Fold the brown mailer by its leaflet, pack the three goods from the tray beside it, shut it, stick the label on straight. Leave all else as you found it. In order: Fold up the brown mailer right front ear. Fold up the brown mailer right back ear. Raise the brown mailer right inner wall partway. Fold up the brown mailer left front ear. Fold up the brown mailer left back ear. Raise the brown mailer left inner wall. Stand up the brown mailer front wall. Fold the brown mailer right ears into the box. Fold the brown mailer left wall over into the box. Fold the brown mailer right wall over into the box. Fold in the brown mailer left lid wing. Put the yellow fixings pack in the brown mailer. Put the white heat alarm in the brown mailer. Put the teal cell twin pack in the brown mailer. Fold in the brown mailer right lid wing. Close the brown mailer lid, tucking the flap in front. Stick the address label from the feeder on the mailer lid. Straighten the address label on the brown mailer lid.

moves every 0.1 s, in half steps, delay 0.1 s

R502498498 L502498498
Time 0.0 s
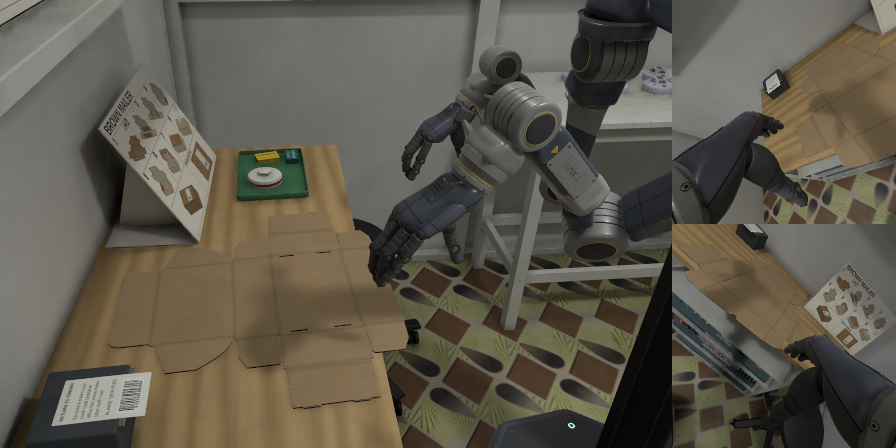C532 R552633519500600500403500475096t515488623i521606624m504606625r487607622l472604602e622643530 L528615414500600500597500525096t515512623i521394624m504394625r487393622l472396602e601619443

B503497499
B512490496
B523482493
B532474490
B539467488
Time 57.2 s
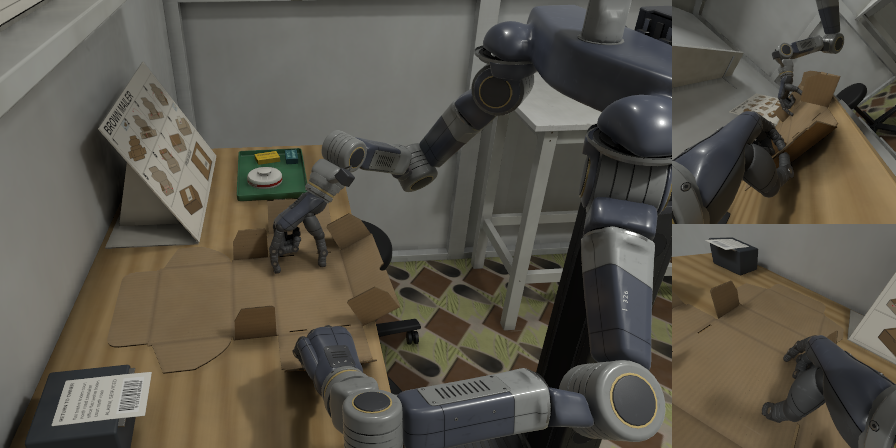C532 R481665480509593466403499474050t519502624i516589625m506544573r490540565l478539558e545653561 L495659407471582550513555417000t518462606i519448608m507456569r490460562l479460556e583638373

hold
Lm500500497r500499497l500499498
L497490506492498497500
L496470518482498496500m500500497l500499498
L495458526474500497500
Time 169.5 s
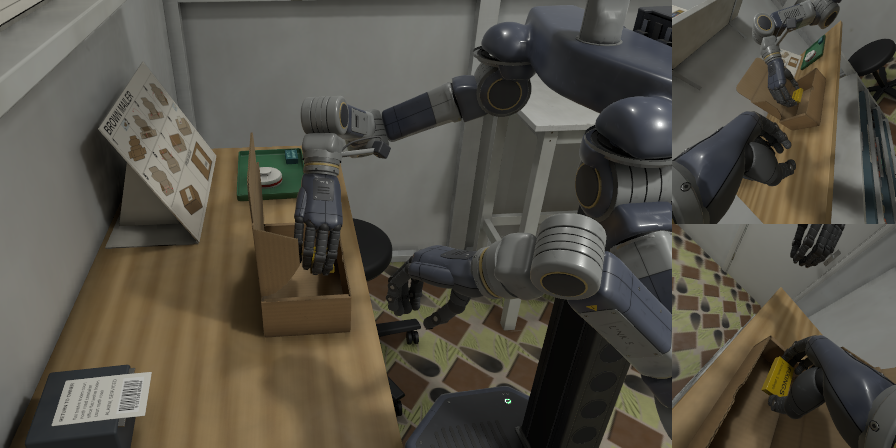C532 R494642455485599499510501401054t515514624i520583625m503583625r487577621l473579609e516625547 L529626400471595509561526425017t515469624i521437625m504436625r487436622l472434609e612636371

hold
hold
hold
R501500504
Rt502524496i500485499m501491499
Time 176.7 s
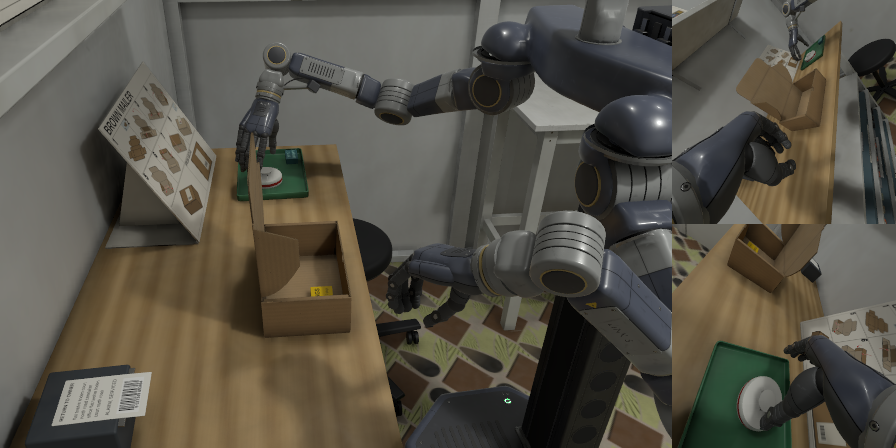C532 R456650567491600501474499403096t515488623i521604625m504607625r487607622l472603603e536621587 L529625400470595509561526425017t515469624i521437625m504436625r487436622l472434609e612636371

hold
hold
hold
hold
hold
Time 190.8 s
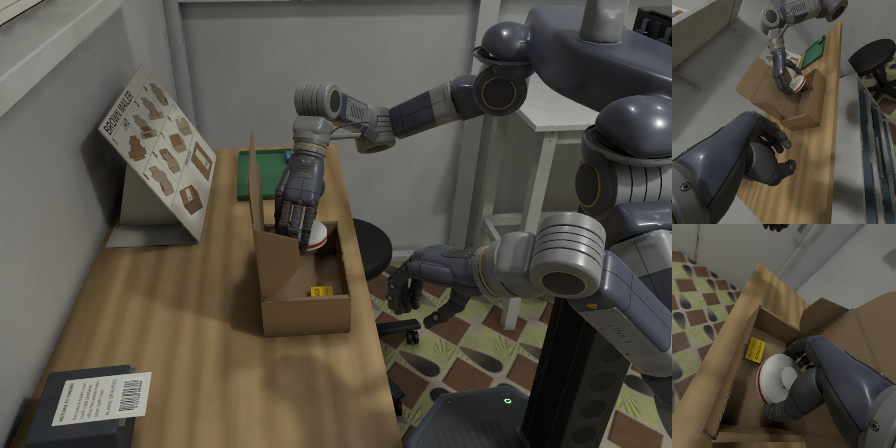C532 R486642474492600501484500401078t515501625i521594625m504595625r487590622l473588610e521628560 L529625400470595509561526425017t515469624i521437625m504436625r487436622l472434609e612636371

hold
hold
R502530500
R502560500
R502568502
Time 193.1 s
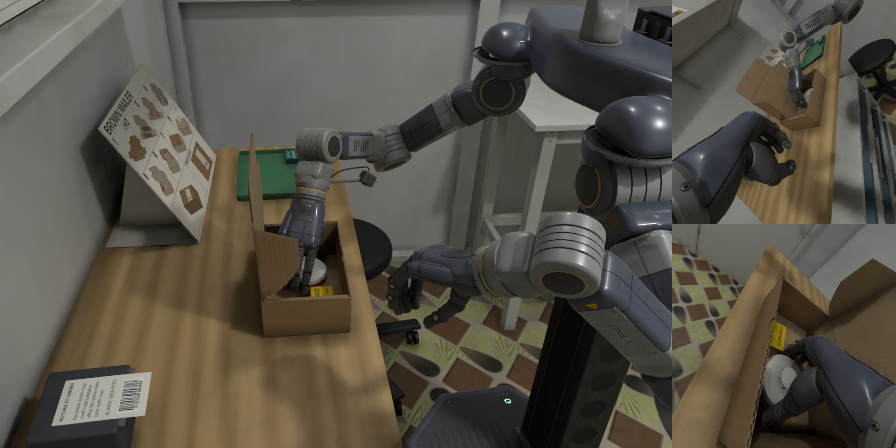C532 R486664474492600501484500401096t515491624i521602625m504602625r487601622l472599605e530640561 L529625400470595509561526425017t515469624i521437625m504436625r487436622l472434609e612636371

Rl500502499
hold
R502496502
R502482500
R502464500
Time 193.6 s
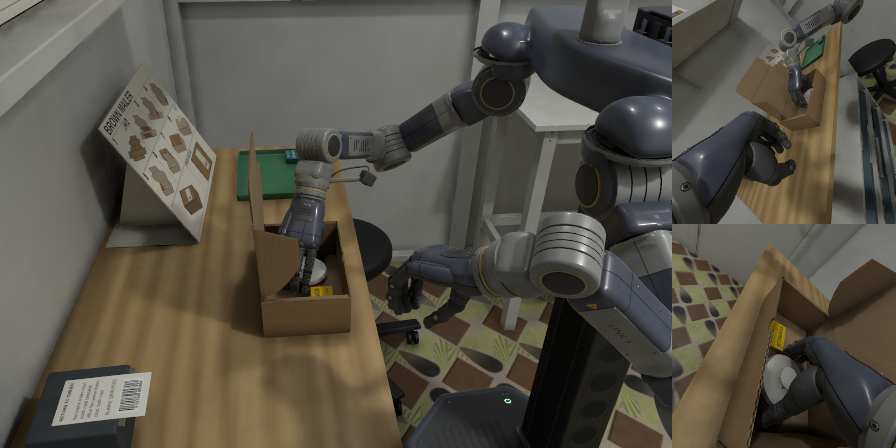C532 R486664474492600501484500401096t515491624i521602625m504602625r487603622l472601604e530640561 L529625400470595509561526425017t515469624i521437625m504436625r487436622l472434609e612636371

R502450502
R502438502
R502422500e468454498
R502416500e466448498
R504446503
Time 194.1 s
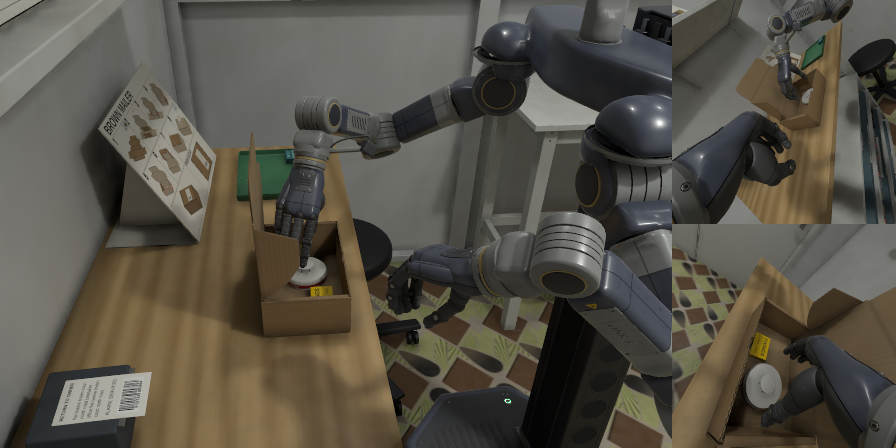C532 R486648474491600501484500401096t515491624i521602625m504602625r487603622l472601604e524632560 L529625400471595509561526425017t515469624i521437625m504436625r487436622l472434609e612636371

hold
hold
R500500502
R499500508500498500500t500505500i500495500m500496500r500496500l500497502
R496498546499490504500t500512500i500487500m500488500r500488500l500491504
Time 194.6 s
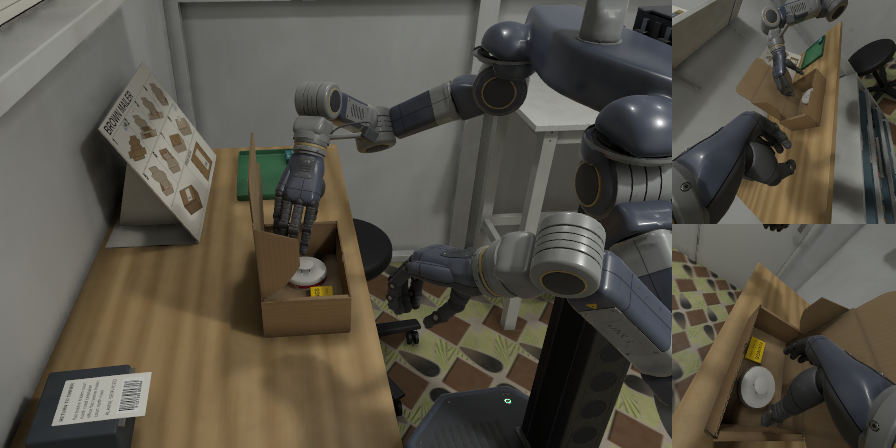C532 R486642474492600501484500401096t515491624i521602625m504602625r487603622l472601604e521628560 L529625400470595509561526425017t515469624i521437625m504436625r487436622l472434609e612636371

R490496588501484506500t500512500i500488500m500488500l500491504
R488496605501480506500t500511500i500489500m500488500r500489500l500492503
R488498607499478504500t500512500i500488500m500488500r500488500l500490502
R488498605499478504500t500512500i500489500m500488500r500488500e532500549
R486500603501482504500t500508500i500498500m500499500r500494500l500494500e530496544
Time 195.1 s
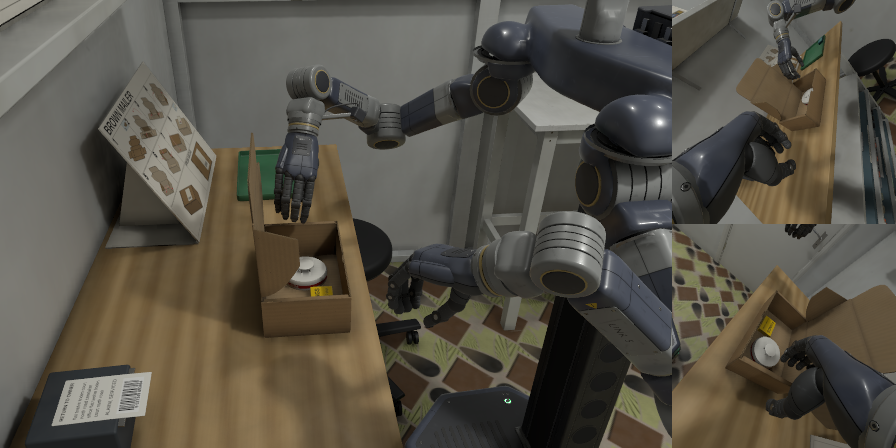C532 R483641499487599499501499400058t515510625i521582626m504583625r487584622l472586609e529631571 L529625400470595509561526425017t515469624i521437625m504436625r487436622l472434609e612636371

R488502593501500504500t500501500i500498500m500498500r500498500e533502537
R491504584502518502500t500502500i500497500m500498500r500498500l500496500e538508533
R492506578502530500500t501513498i499490499m500493499e538512529
R492506576500534500500t500503500i500498500m500499500e539512525
R492508574500536500500t500498500m500499500
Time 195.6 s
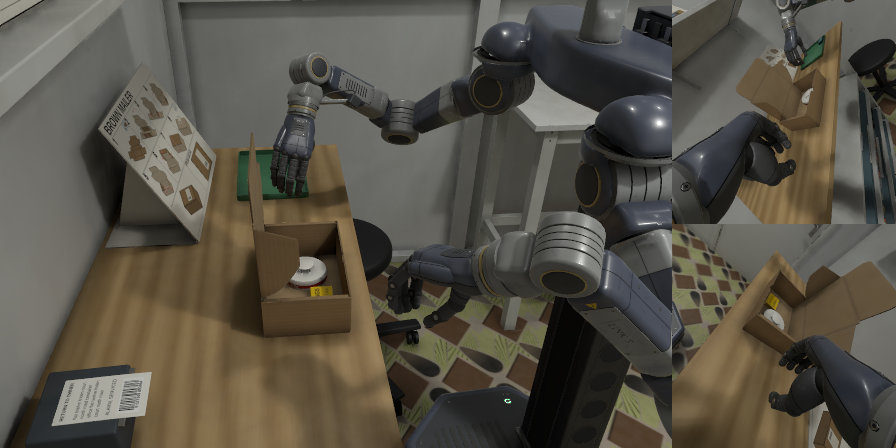C532 R479642523484599501490500400039t516521624i521574625m504577625r487578622l472580609e539632582 L529625400470595509561526425017t515469624i521437625m504436625r487436622l472434609e612637371

R490508573500536500500i500504500
R490508573500536500500
R490508573500536500500
R492508574502536500500
R492508574502536500500e530504514
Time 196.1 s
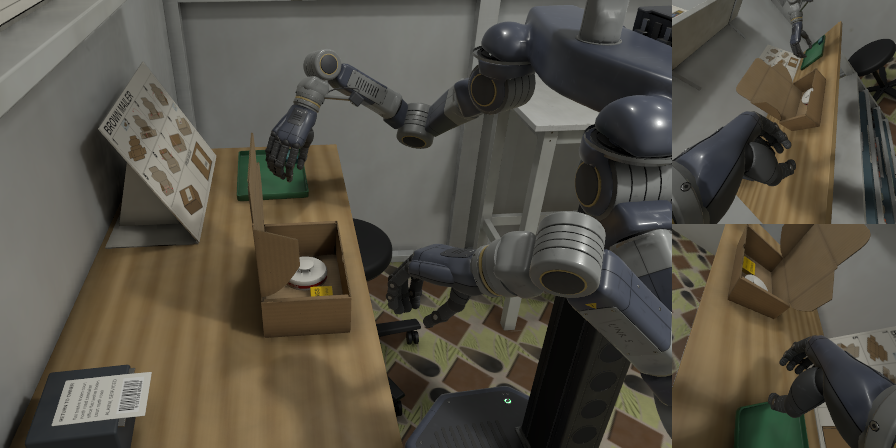C532 R476645544486599506457499410046t515516624i521577625m504577625r487578622l472580609e550636587 L529625400471595509561526425017t515469624i521437625m504436625r487436622l472434609e612636371

R492508574500536500500e528502514
R490508573500536500500e525504509
R490508573500536500500e521504507
R490508573500536500500
R492508574502536500500
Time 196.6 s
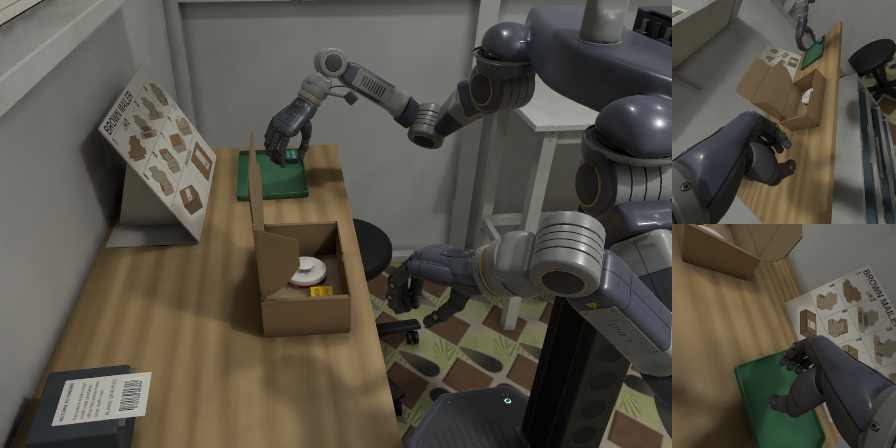C532 R473648565489599511428500431046t515516624i521577625m504577625r487578622l472580609e558638590 L529625400470595509561526425017t515469624i521437625m504436625r487436622l472434609e612636371

R492508574502536500500
R492508574500536500500
R490508573500536500500
R490508573502536502500e509494507
R492508574502536500500
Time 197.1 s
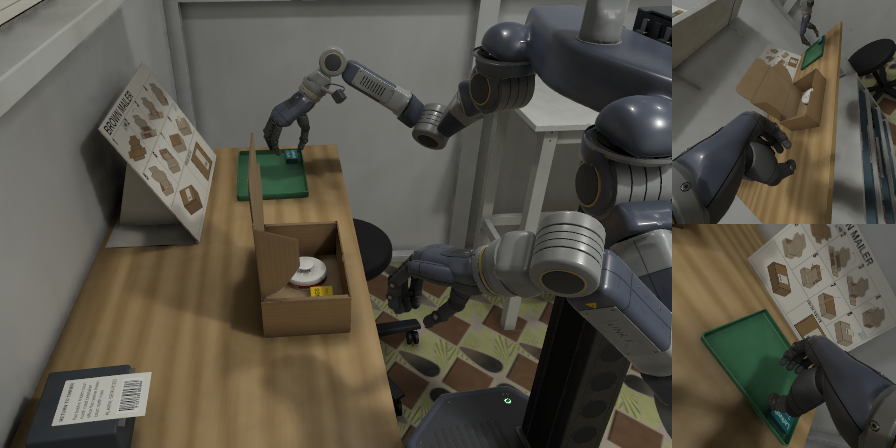C532 R469650586494599514408500460046t515516624i521577625m504577625r487578622l472580609e561638591 L529625400470595509561526425017t515469624i521437625m504436625r487436622l472434609e612636371

R492508574502536500500
R491506569502532502500
R494504542500520500500
hold
hold
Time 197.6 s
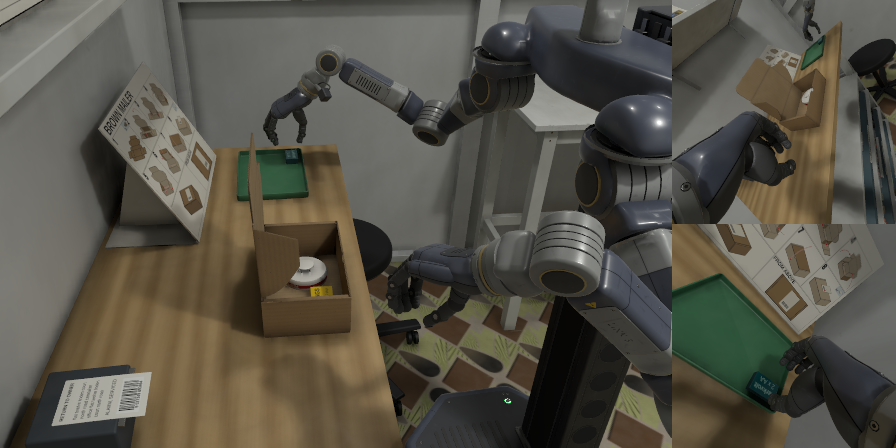C532 R467652602498599515401500486046t515516624i521577625m504577625r487578622l472580609e561637592 L529625400471595508561526425017t515469624i521437625m504436625r487436622l472434609e612636371

hold
hold
hold
R502498498
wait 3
R502512498
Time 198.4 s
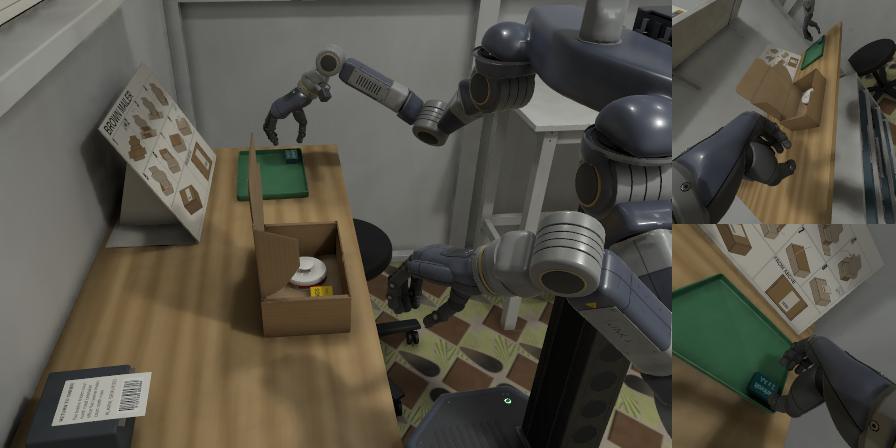C532 R467652601498599515401500485046t515516624i521577625m504577625r487578622l472580609e561637592 L529625400471595508561526425017t515469624i521437625m504436625r487436622l472434609e612636371

R502526498
R502532500
R502532500
R502526500
R502520500
